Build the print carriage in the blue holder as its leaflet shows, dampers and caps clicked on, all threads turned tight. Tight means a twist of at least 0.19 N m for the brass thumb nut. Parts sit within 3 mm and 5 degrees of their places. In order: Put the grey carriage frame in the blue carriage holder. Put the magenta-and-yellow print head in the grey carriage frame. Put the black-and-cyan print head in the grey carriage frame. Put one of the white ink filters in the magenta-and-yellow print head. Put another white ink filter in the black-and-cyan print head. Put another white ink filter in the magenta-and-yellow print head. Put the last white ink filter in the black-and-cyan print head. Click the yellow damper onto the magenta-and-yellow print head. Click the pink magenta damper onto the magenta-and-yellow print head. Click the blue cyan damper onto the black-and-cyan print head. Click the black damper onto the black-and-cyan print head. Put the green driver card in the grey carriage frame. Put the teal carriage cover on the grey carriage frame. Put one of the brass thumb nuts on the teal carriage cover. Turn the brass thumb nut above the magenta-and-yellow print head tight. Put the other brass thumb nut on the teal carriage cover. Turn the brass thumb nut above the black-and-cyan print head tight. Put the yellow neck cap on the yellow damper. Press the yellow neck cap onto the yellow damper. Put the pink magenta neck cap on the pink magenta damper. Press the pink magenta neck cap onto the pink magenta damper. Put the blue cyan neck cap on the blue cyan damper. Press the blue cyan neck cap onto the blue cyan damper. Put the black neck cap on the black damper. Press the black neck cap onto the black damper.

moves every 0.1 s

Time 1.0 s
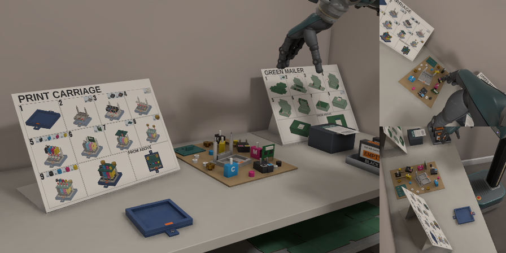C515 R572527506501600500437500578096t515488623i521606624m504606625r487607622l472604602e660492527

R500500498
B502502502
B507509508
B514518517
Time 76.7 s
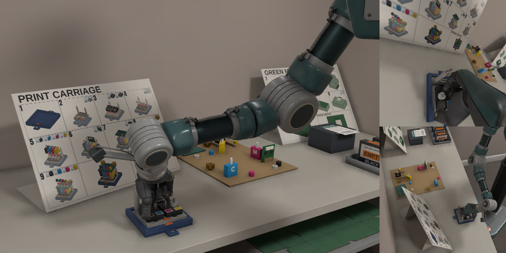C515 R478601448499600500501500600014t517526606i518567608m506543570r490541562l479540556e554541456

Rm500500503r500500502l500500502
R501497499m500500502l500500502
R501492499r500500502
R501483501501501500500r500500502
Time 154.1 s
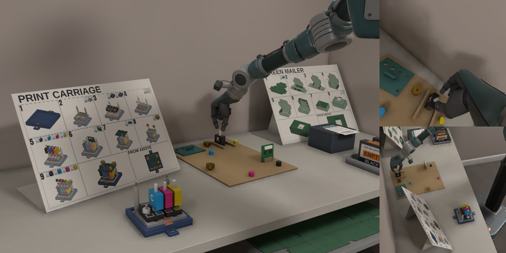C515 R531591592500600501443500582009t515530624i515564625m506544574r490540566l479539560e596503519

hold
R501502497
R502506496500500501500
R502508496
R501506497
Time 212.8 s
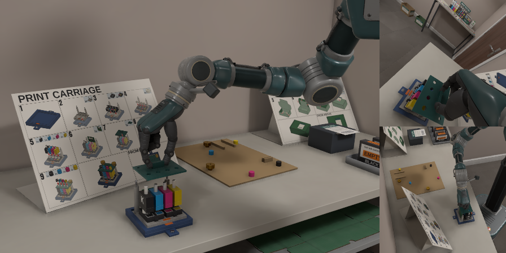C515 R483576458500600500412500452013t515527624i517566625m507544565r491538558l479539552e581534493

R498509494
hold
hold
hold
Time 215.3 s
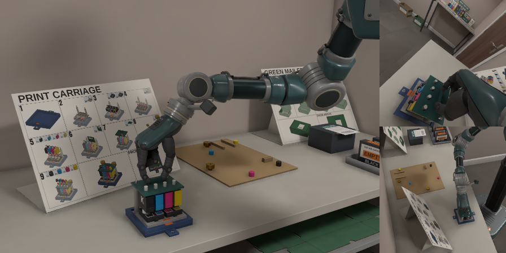C515 R482584457500600497410499455013t515527624i517566625m507544565r491538558l479539552e582536490

R500503499
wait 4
Rt501510497i501489497
Rt501500500i500499500
Rt500499500i500501500
Rt500499500i500502500
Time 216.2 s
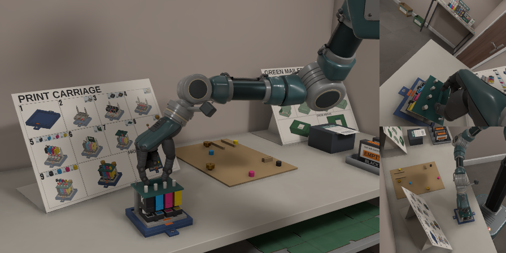C515 R482585457500600497410499455016t515525624i516568625m507544565r491538558l479539552e582536489

Rt500499500i500502500
Rt500498500i500503500
Rt500496500i500504500
Rt500496500
Rt500496500i501503500
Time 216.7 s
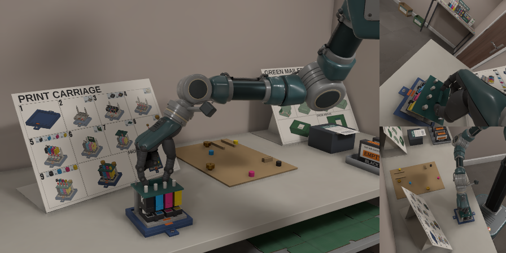C515 R482585457500600497410499455021t515522624i517572625m507544565r491538558l479539552e582536489

Rt500497500
R501499498
R501497498i500501500
R500494499i499499500m500500502r500500502l500500501
R500491499t500501500i498499500m500500505r500501503
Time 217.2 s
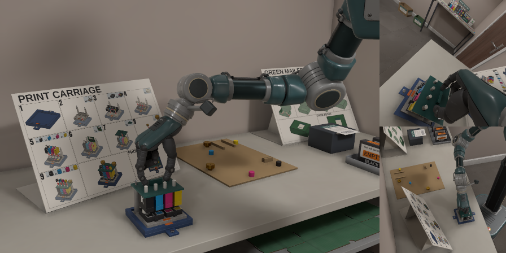C515 R482584457500600497410499455024t515520624i517573625m507544566r491538559l479539553e582536490

R500490499i498500500m500500506r500502506l500500504
R500492498m500500506
R500495498
Rl500500502
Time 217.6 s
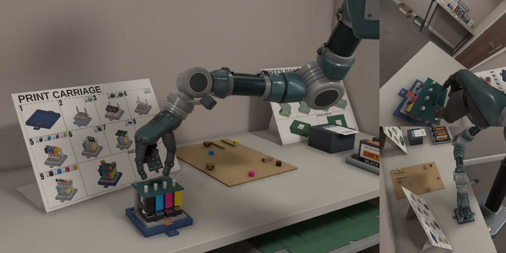C515 R482581457500600497410499455023t515521624i515573625m507543573r491539564l479539556e582536490

R501499499m499500501r499501501
Rl500500502
Rm500500501r500501501l500500502
Rr500500501
hold
Rt500496501i500505501m500500504
Rt500487502i502516502m499502521
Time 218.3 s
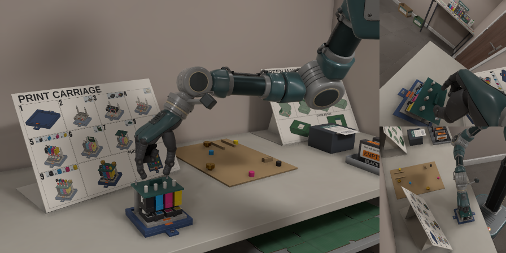C515 R482581457500600497410499455026t515518624i515576626m506543577r490540566l478539559e582536491

Rt500476501i505525501m498522542
Rt500473499i506526498m499555545
Rt500480497i507517497m501551529
Rm502538508
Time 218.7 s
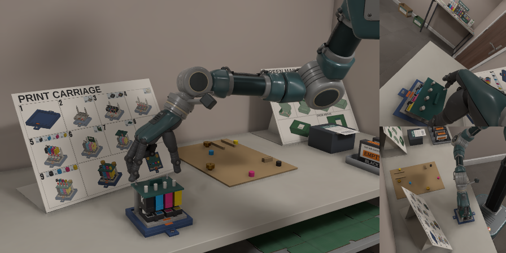C515 R482581457500600497410499455093t515490624i523605625m505593626r490540566l478539559e582536491

Rm501518499
hold
Rt500499500m500505500
hold
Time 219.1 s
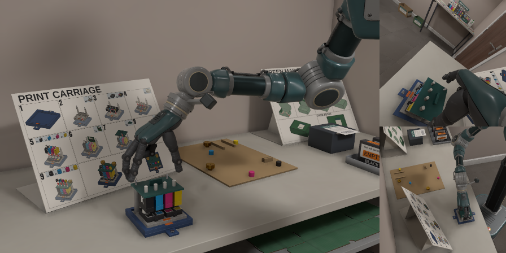C515 R482581457500600497410499455096t515488623i524606624m506606625r490540566l478539559e582536491

hold
R502494501t500510501i500492501m500494500
R504490506500501500500t500512501i500487501m500488499
R509492517500506500500t500511501i500486501m500489500
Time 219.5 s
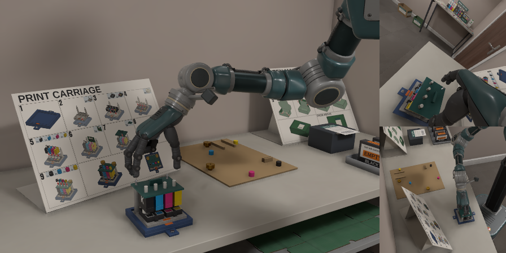C515 R483578459500600497410499457084t515498624i524595625m506598625r490540566l478539559e583535492

R515498527500512500500t500511500i500488500m500488500
R517501533501516500500t500513500i500488500m500487500
R518504534501518500500t500512500i500489500m500488500
R517506534501519500500t500512500i500488500m500488500
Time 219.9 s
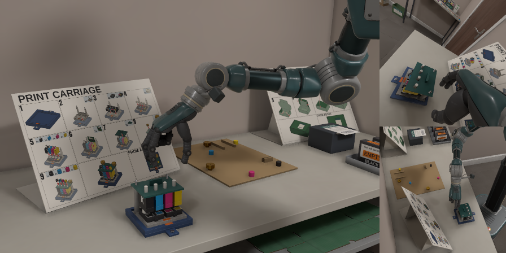C515 R490579474499600498402499479056t515511624i524581626m506583625r490540566l478539559e593534494

R517507534500520500500t500511500i500489500m500488500
R517507533500520500500t500509500i500495500m500495500
R518508533501519500500t500502500i500497500m500495500
R518508533501519500500t500502500
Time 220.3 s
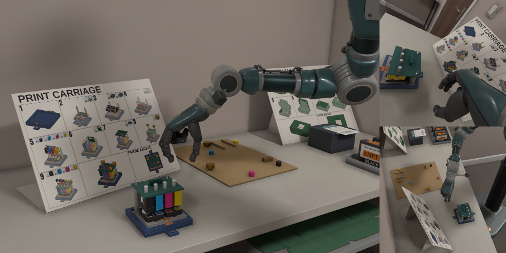C515 R498583488499600498400499508039t515520624i524573626m506574625r490540566l478539559e604533494

R517508534501520499500t500503499i500496499m500497499r500500499
R517508534501520499500t500501500i500499500m500499500r500501500
R517508533501520500500t500505499i500497499m500497499r500500499
R517509533501519500500t501512498i499495499m500494499r500500497l501500498
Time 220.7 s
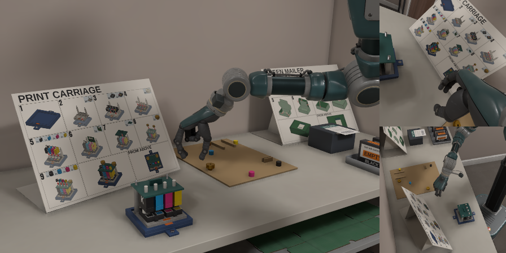C515 R505586503499600499407499537032t515524624i524570625m506571625r490540566l478539559e611534491

R517509533501519500500t500499500i500501500m500500501r500499500l501500500
R517510533501520499500r500500501
R517511533501520499500
R517512532501519500500m500501500l500500501
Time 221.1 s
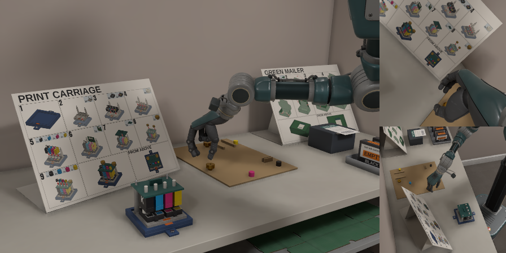C515 R513591518499600499421500562034t515522624i524571625m506571626r490540566l479539559e613536487

R516512531501518500500
R514514526500514500500
R511515520500509500500
R506513511
